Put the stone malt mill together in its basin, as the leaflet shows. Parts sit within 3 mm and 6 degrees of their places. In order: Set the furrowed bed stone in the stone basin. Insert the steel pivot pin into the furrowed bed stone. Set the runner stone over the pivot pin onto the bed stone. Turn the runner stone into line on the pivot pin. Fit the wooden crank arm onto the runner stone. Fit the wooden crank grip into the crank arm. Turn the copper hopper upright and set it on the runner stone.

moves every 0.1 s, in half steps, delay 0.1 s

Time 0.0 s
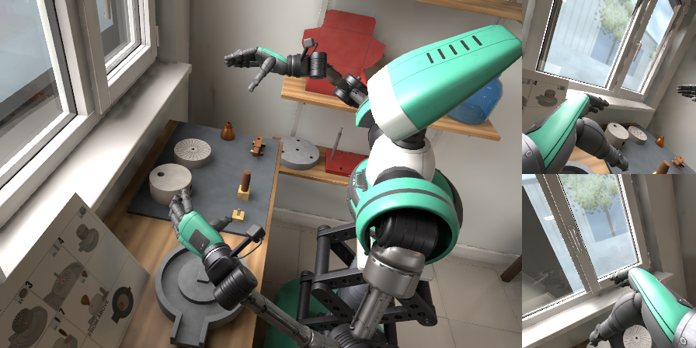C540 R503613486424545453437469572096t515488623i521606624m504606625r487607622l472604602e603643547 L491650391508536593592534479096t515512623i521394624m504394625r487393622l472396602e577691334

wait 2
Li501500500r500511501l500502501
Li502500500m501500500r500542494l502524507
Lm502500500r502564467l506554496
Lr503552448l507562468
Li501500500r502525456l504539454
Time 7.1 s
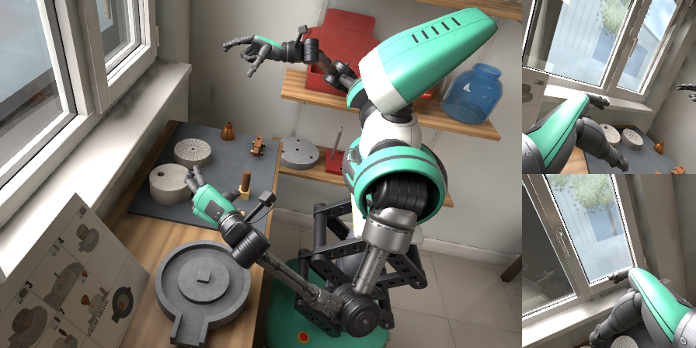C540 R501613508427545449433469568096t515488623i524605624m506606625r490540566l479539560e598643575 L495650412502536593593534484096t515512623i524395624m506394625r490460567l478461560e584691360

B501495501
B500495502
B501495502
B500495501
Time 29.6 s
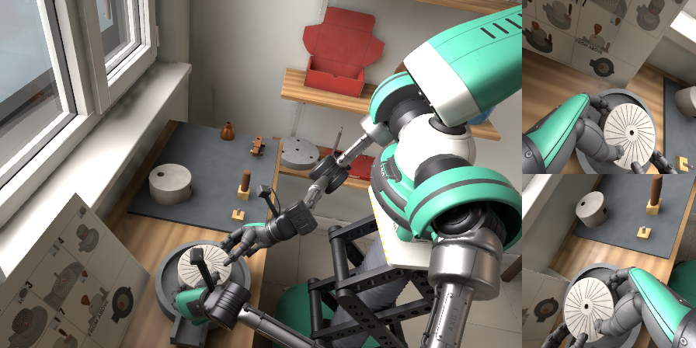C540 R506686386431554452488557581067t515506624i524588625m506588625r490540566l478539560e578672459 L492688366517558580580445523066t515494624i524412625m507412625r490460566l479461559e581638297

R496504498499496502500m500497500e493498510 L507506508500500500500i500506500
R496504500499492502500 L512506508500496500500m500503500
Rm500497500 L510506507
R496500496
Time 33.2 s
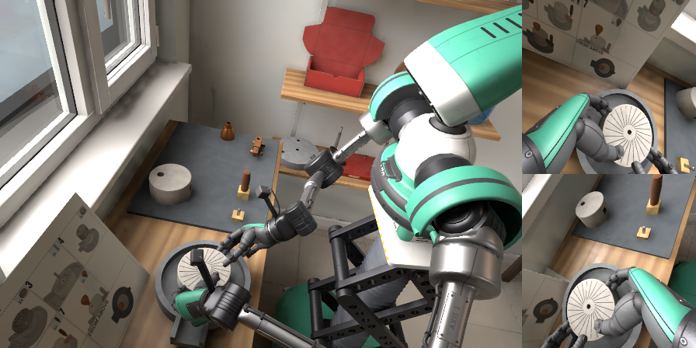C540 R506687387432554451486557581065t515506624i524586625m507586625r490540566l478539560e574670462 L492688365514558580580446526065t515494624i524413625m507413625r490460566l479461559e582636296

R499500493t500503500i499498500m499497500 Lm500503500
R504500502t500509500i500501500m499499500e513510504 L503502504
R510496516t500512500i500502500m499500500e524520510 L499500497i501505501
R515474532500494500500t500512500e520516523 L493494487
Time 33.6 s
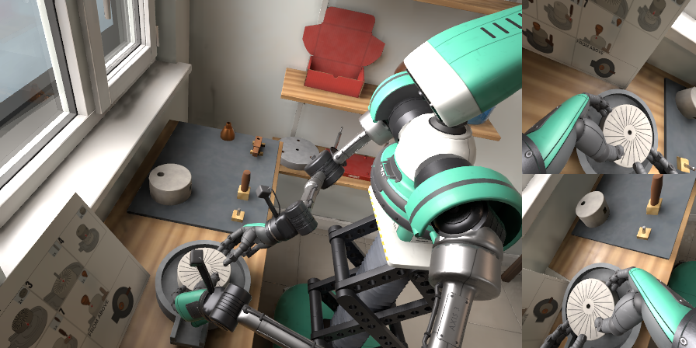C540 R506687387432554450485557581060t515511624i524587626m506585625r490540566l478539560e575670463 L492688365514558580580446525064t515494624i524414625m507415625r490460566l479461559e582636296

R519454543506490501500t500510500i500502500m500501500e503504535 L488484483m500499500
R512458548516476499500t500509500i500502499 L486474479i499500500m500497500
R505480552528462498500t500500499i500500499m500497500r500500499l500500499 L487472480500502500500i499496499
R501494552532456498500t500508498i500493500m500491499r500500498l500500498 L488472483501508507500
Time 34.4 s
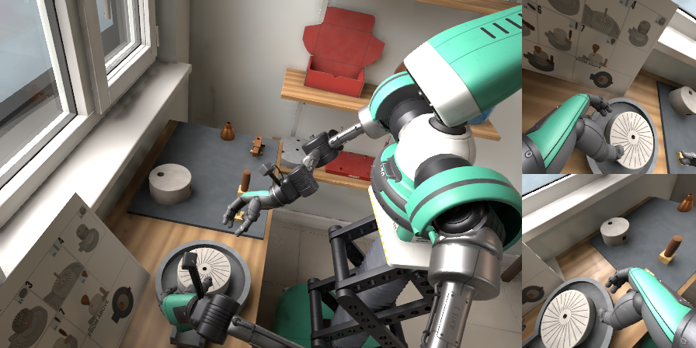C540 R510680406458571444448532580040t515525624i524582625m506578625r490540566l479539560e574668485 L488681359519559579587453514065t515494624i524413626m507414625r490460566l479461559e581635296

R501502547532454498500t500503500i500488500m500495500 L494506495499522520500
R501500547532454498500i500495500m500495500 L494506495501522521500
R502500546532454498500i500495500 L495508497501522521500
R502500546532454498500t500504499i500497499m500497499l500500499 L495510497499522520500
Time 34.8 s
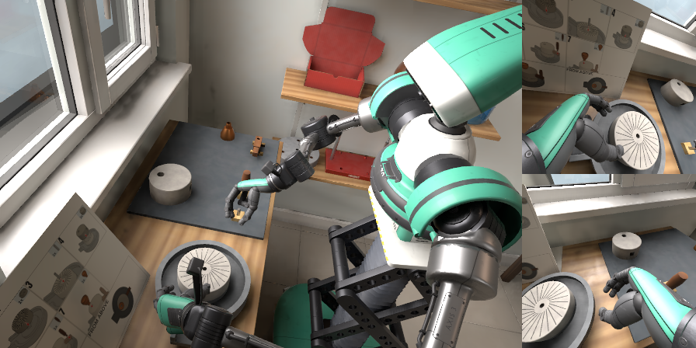C540 R511681415473582450427517566028t515527624i524570625m506569625r490540566l479539560e572661499 L487682358522561576593464502065t515494624i524413625m507414625r490460566l479461559e580637298

R502502546532454498500t501515496i499491498m500493498r500500497l500500498 L496510496499522520500
R502502546534452499500t500501500i500499500m501500500r500501500l500499500e499456551 L495510497500522518500
R503502544534452499500t500505499i500498500m500497500r500500499l500500499e501456547 L495510497499522520500
R501502543532454498500t499491502i501503501m500503501r500500502l500500501e504458542 L495508497499522520500
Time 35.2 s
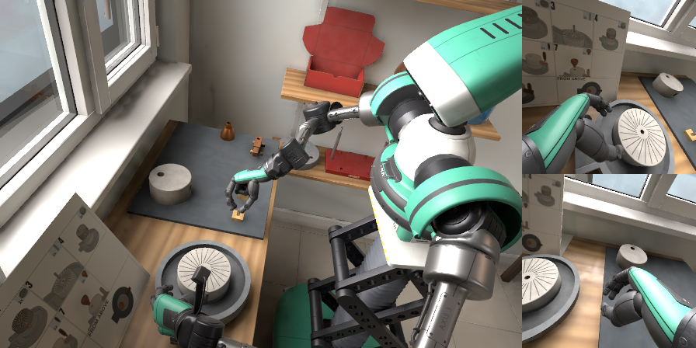C540 R512682426490594467407503537015t516534623i523565625m506564624r490540565l479539559e573653510 L486685357526565572597479484065t515494624i524413625m507414625r490460566l479461559e579641300

R504500542532454498500 L496508496501524521500
R505502545532454498500r500500501 L495508497501524521500
R504502542532456498500 L495510497499522520500
R503502535527462500500 L496508498499518515500
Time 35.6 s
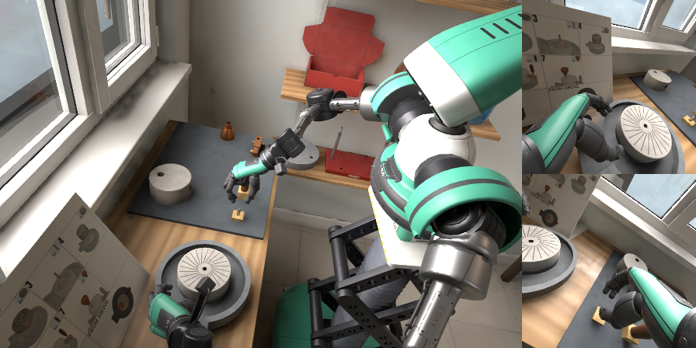C540 R513683435498599488400499505024t515528624i524566625m506566625r490540566l479539559e574645518 L485687356528569567595493468065t515494624i524413625m507414625r490460566l479461559e577644303

R503502526521470499500 L497504496501512512500
R501500516512484499500 L498502499501506507500
hold
hold
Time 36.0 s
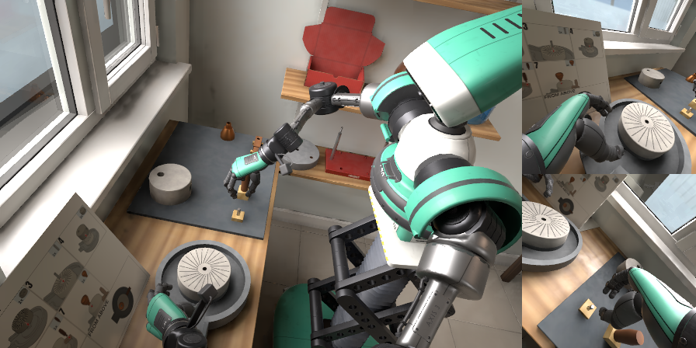C540 R514683440500600500401500487024t515527624i524567625m506566625r490540566l479539559e575641521 L484688356528571565592500461065t515494624i524413625m507414625r490460566l479461559e575646305

hold
R501534498t500505500i500496500m500496500
R503566499
R503578499t500505500i500496500m500496500
R500564500t500504500i500495500m500496500e508516497
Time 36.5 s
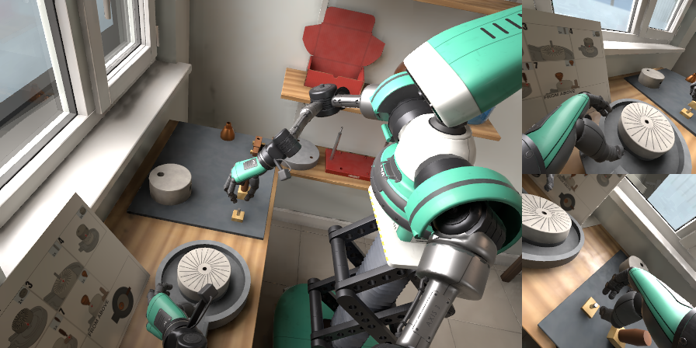C540 R514688440500600500401500488020t515529624i524565625m506564625r490540566l479539559e576643521 L484688356528571565592500461065t515494624i524413625m507414625r490460566l479461559e575646305

R500546500t500504500m500496500
R499528502t500504500i500495500m500496500
R502514501t500504500i499495500m500496500
Rt500504500i499495500m500496500
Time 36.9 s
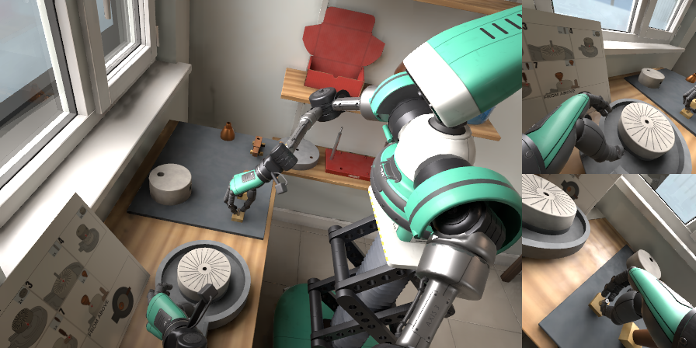C540 R514700440500600500401500488009t515535624i524559625m506559625r490540566l479539559e578646520 L484688356528571565592500461065t515494624i524413625m507414625r490460566l479461559e575646305

Rt500504500i500495500m500496500
Rt500499500i500499500m500495500
R500500500t500503499i500499499m500499499
Rt501508497i499497498m500498498r500500498l500500498
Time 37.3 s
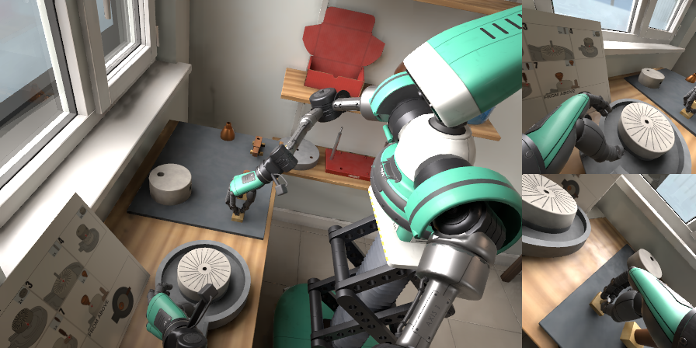C540 R514701440500600500401500488003t515537625i524555626m506555625r490540566l479539559e578646520 L484688356528571565592500461065t515494624i524413625m507414625r490460566l479461559e575646305

Rt501507498i499498499m500501499r500500497
Rm500499500l501500497
Rt500504499r500500497
Rm500497499l501501498
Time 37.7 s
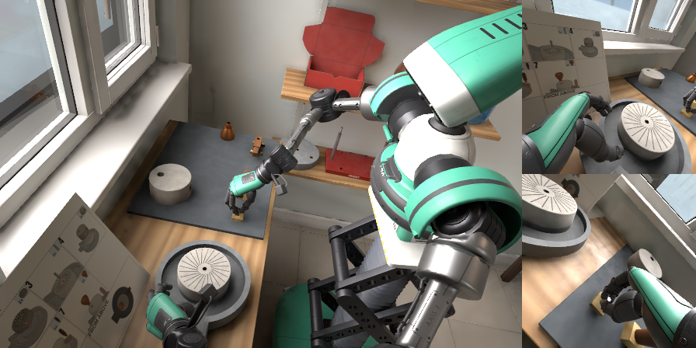C540 R514701440500600500401500488002t515538624i524555625m506556625r490540564l479539557e578646520 L484688356528571565592500461065t515494624i524413625m507414625r490460566l479461559e575646305

Rr500501498
hold
R500498500
R500492500
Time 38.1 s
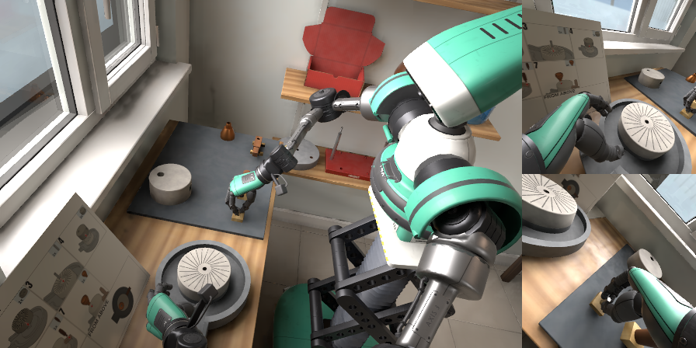C540 R514701440500600500401500488002t515538624i523555625m506555625r490541561l479540555e578646520 L484688356528571565592500461065t515494624i524413625m507414625r490460566l479461559e575646305

R500480500m500498499r500501499l500500499
R498462499
R496444494500498500500
R492436471500496500500
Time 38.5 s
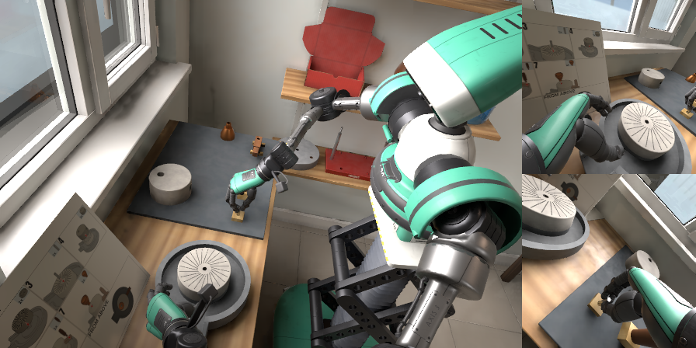C540 R514697440500600500401500488002t515538624i523555625m506555625r490542561l479540555e577645520 L484688356528571565592500461065t515494624i524413625m507414625r490460566l479461559e575646305

R485436445499494502500
R478442424499490502500e444494447 L501500498
R473450415499490502500e440494437
R474462409499490502500e442496428
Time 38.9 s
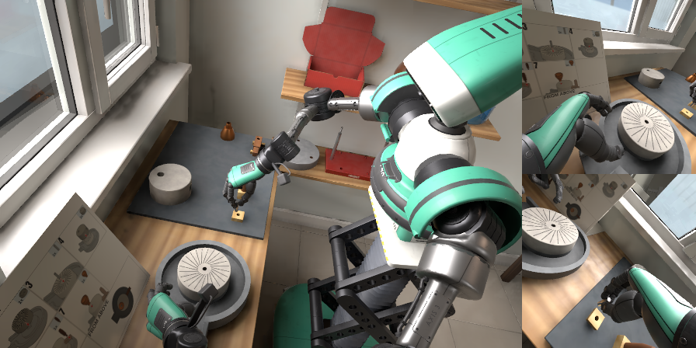C540 R511685431499600499401499483002t515538624i523555625m506555625r490542560l479540555e570644514 L484688356528571565592500461065t515494624i524413625m507414625r490460566l479461559e575646305

R473472406499488502500
R472478403501488503500
R470482403498488504500t500505499
R470486403498488504500t501506498i500497499
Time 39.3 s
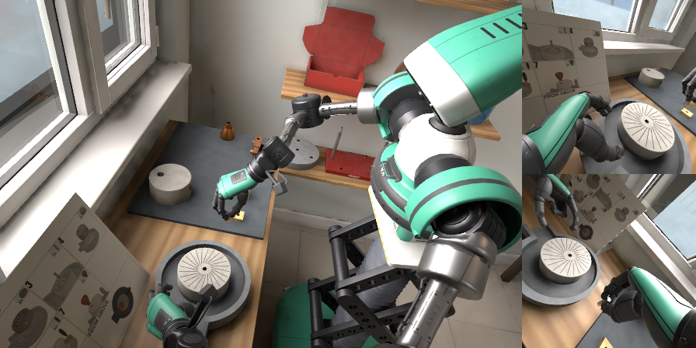C540 R505678412498600499403498476002t515538624i523555625m506555625r490542560l479540555e558643499 L484688356528571565592500461065t515494624i524413625m507414625r490460566l479461559e575646305

R470490403498488504500m500497498r499500499l500500499
R470500403498488504500r499500498l500501499e474488418
R472512408498488504500
R476518423498490504500
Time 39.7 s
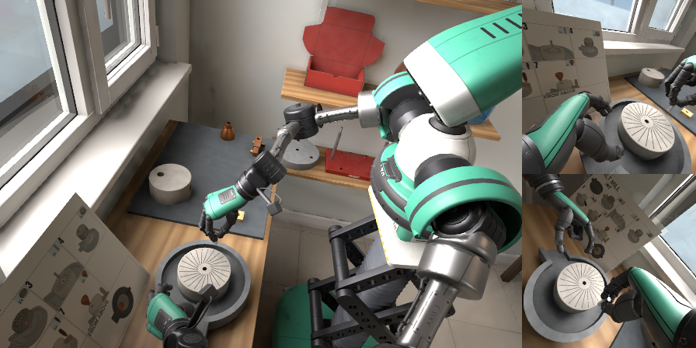C540 R499676391497600499406496467002t515538624i524555625m506555625r490542559l478540554e552642481 L484688356528571565592500461065t515494624i524413625m507414625r490460566l479461559e575646305

R482516442498494504500
R491510469
R496504489499498502500
R499502502t500505499m500498499
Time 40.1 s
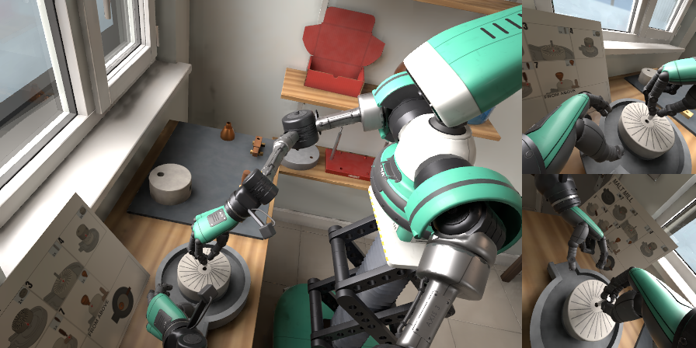C540 R495679379495600498407495463002t515538624i524555625m506555625r490542559l478541553e550641469 L484688356528571565592500461065t515494624i524413625m507414625r490460566l479461559e575646305

Rt500504499
Rr500500501l501499501
hold
Ri499498500
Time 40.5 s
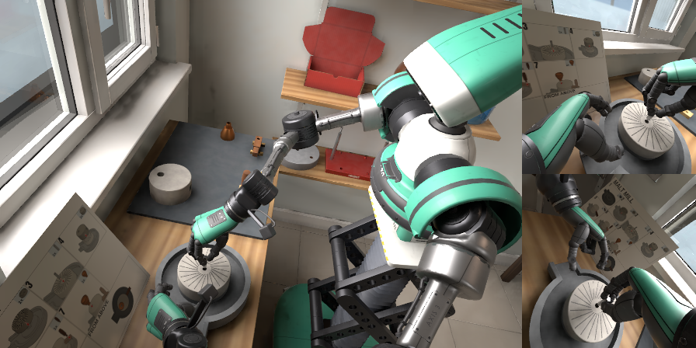C540 R495680379495600498408495462002t515538624i524555625m507555625r490542559l479541554e550641469 L484688356528571565592500461065t515494624i524413625m507414625r490460566l479461559e575646305

R501504503
R501506503
R499508502
R499508502
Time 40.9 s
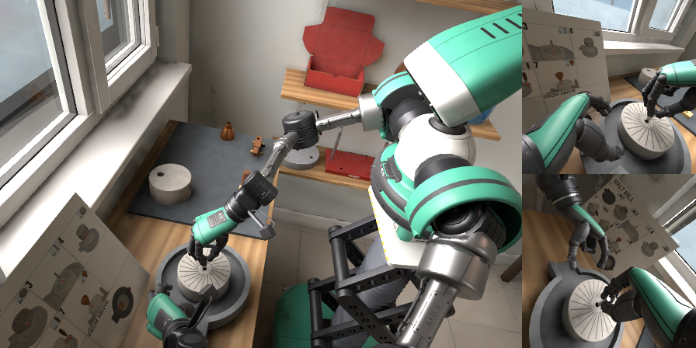C540 R495680379495600498408495462002t515538624i524555626m507555625r490542560l479540554e551641470 L484688356528571565592500461065t515494624i524413625m507414625r490460566l479461559e575646305

R500508500
R500508500
R500508500
R502510501
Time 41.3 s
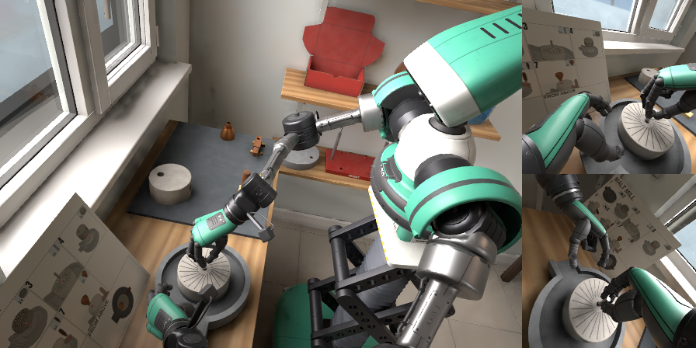C540 R495682379495600498408495462002t515538624i524555626m507555625r490542560l479540554e551642470 L484688356528571565592500461065t515494624i524413625m507414625r490460566l479461559e575646305

R500500500i499497499
R500496500t500505499
hold
hold
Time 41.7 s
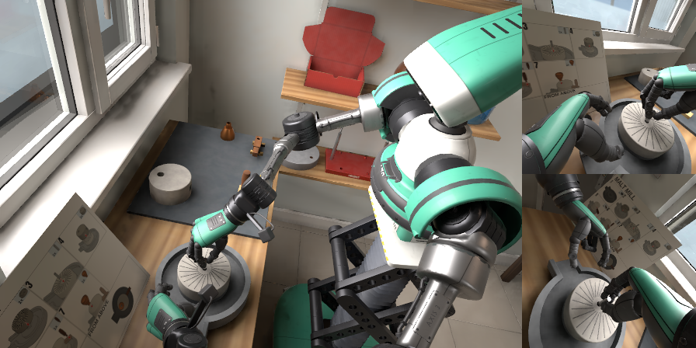C540 R495683379495600498408495462002t515538624i524555626m507555624r490542560l479540554e551642470 L484688356528571565592500461065t515494624i524413625m507414625r490460566l479461559e575646305

Rt500505498
hold
Rt500504499m500498500
hold
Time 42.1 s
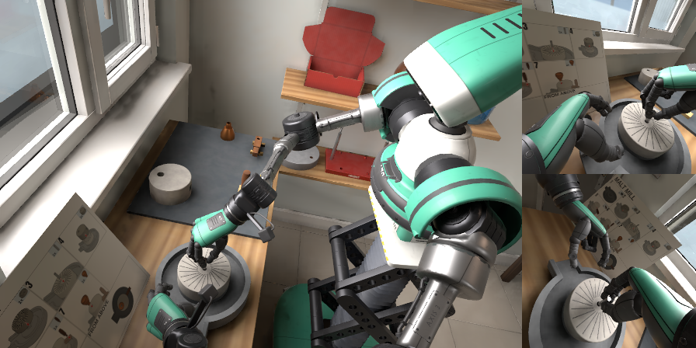C540 R495682379495600498408495462002t515538624i524555626m507555625r490542560l479540554e551642470 L484688356528571565592500461065t515494624i524413625m507414625r490460566l479461559e575646305

R500498500
R503498499
hold
R504502497
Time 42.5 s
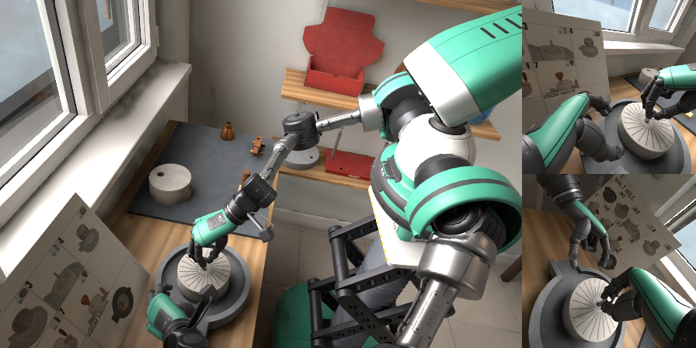C540 R495682379495600498408495462002t515538625i524555626m507555625r490542560l479540554e551642470 L484688356528571565592500461065t515494624i524413625m507414625r490460566l479461559e575646305

R501506498
R500508500
R499510502
R499510502
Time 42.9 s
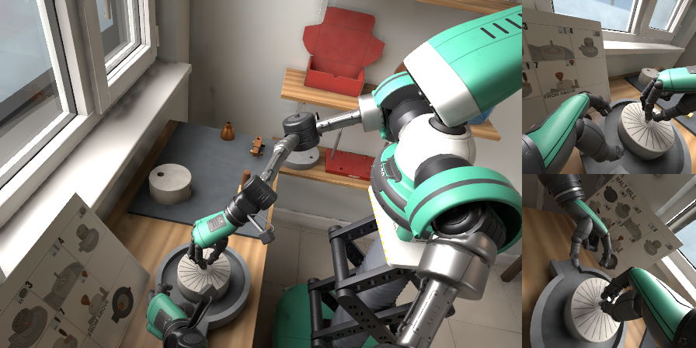C540 R495684379495600498408495462002t515538625i524555626m507555625r490542560l479540554e551643469 L484688356528571565592500461065t515494624i524413625m507414625r490460566l479461559e575646305

R500510500
R500510500
R502512501
R502512501
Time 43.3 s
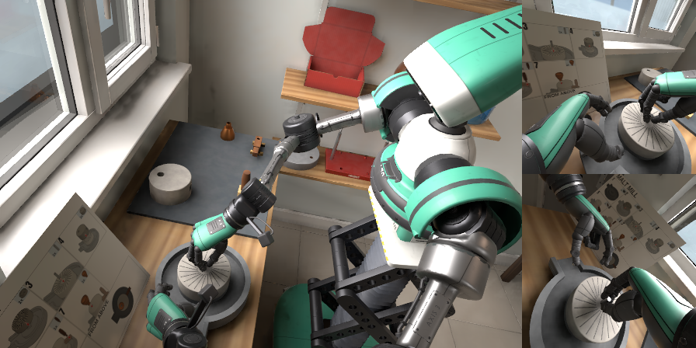C540 R495686379495600498408495462002t515538625i524555626m507555625r490542560l479540554e552644469 L484688356528571565592500461065t515494624i524413625m507414625r490460566l479461559e575646305

R500510500
R500506500
hold
R500500500
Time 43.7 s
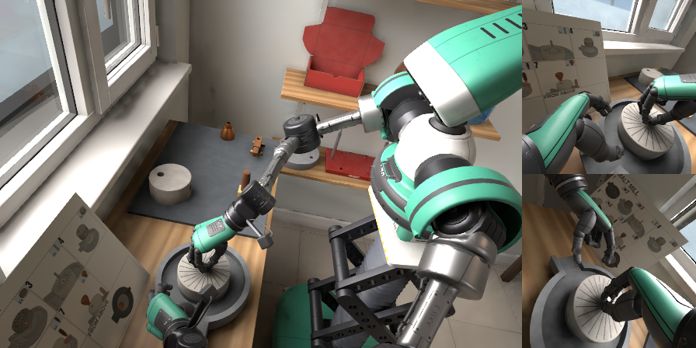C540 R495687379495600498408495462002t515538625i524555626m507555625r490542560l479540554e552645469 L484688356528571565592500461065t515494624i524413625m507414625r490460566l479461559e575646305

hold
hold
hold
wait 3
Le503520513
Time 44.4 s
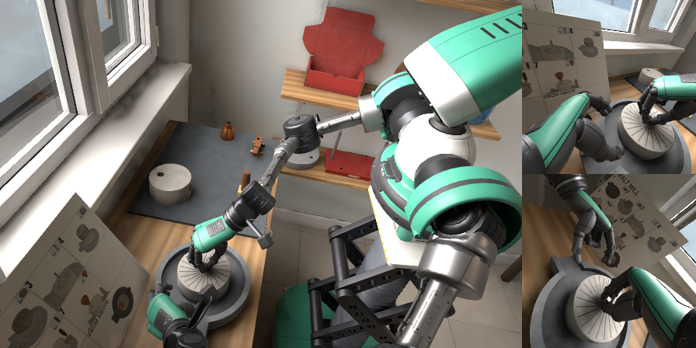C540 R495687379495600498408495462002t515538625i524555626m507555625r490542560l479540554e552644469 L484688356528571565592500461065t515494624i524413625m507414625r490460566l479461559e575646305

Le504536522
Le505542530
Le503540530
Le500538536
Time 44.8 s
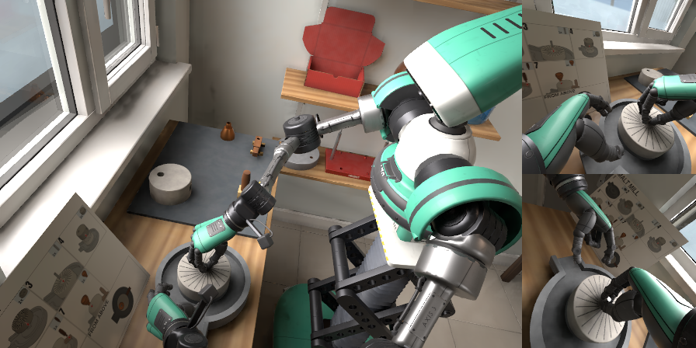C540 R495687379495600498408495462002t515538625i524555626m507555625r490542560l479540554e552644469 L484688356527571565592500461065t515494624i524413625m507414625r490460566l479461559e576652309

Le498538539
Le497534541
hold
hold
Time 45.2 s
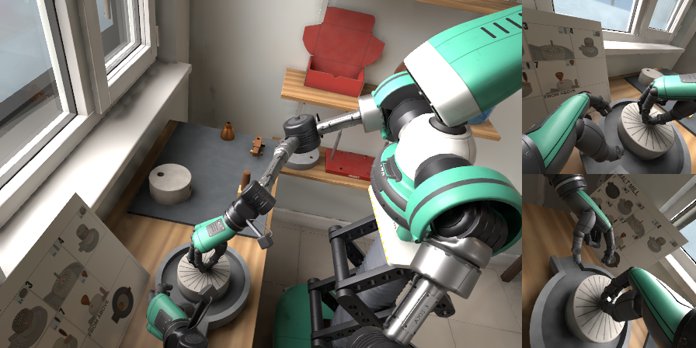C540 R495687379495600498408495462002t515538625i524555626m507555625r490542560l479540554e552644469 L484688356527571565592500461065t515494624i524413625m507414625r490460566l479461559e576659317

hold
Rt500502499i500499499m500499499
Rt501500500i500501500m500499500
Rt500499500m500501500
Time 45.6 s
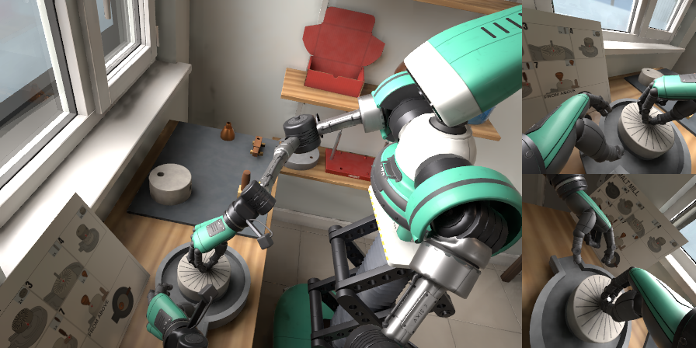C540 R495687379495600498408495462002t515538625i524555626m507555625r490542560l479540554e552644469 L484688356528571565592500461065t515494624i524413625m507414625r490460566l479461559e576660318

Rt500498500i500502500m500502500
Rt500497500i500502500m500503500
Rt500496500i500503500m500504500
Rt500490500i500508500m500509500r500500502l500500502
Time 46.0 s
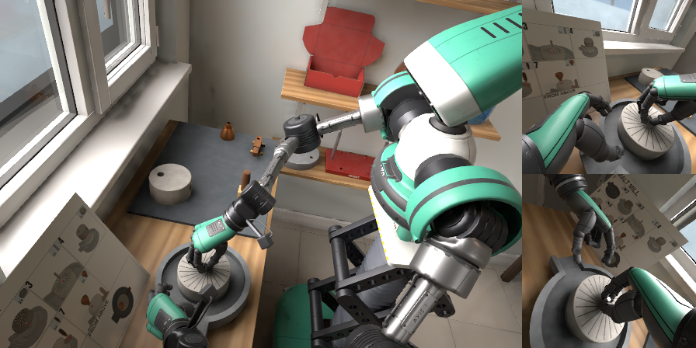C540 R495687379495600498408495462006t515536624i524558626m507558625r490542560l479540554e552644469 L484688356528571565592500461065t515494624i524413625m507414625r490460566l479461559e576660318

Rt500484500i500513500m500513500r500498503l500499503
Rt500477499i500514500m500516500r500498503l500498503
Rt500473498i500517500m500517500r500499503l501499503
Rt500470497i500518500m500517500
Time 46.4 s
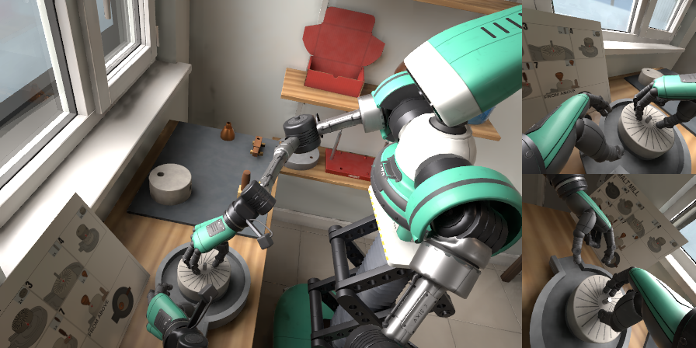C540 R495687379495600498408495462038t515519624i524571626m507573625r490540563l478539557e552644469 L484688356528571565592500461065t515494624i524413625m507414625r490460566l479461559e576660318

Rt500476497r500500502
Rt500493500r500500502l500500501
Rt500509502
hold
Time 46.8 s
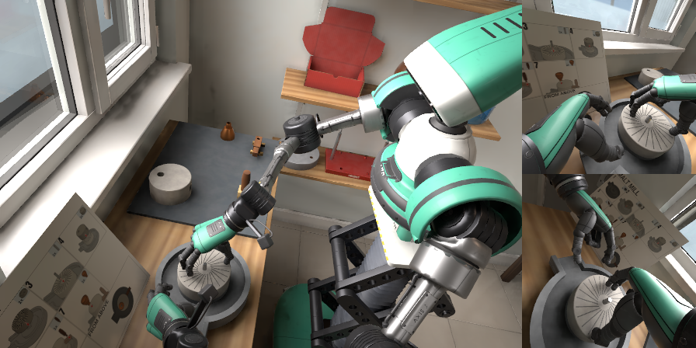C540 R495688379495600498408495462077t515495622i524587626m507587625r490540566l479539559e552644469 L484688356528571565592500461065t515494624i524413625m507414625r490460566l479461559e576660318

Rt500510502
Rt500507501
hold
Rt500506500
hold
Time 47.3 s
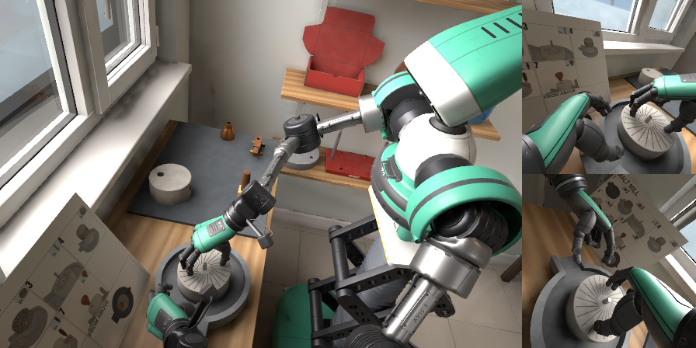C540 R495687379495600498408495462066t515506624i524587626m507587625r490540566l479539559e552644469 L484688356528571565592500461065t515494624i524413625m507414625r490460566l479461559e576660318

R500492500
R502476501
R498454513496504498500t500500501
R492440534491512496500t500498500
R485440562484522492500t500497500
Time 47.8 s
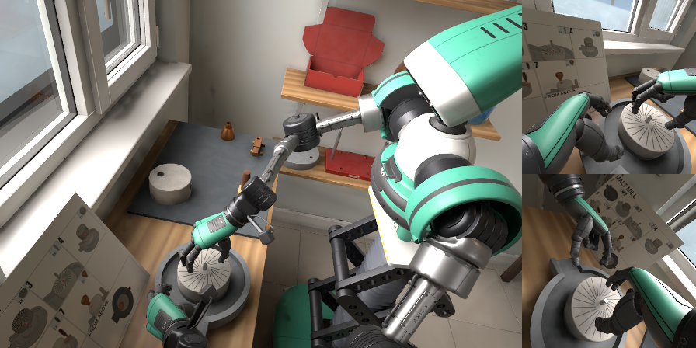C540 R495683380496600497407495463063t515510625i524587626m507587625r490540566l479539559e551643470 L484688356528571565592500461065t515494624i524413625m507414625r490460566l479461559e576660318

R476452589477532488500
R469468607471540486500 L499490511501496498500
R466480613470542485500e524512581 L496478527501490494500
R467488615469542487500e530512580 L490462547503482490500
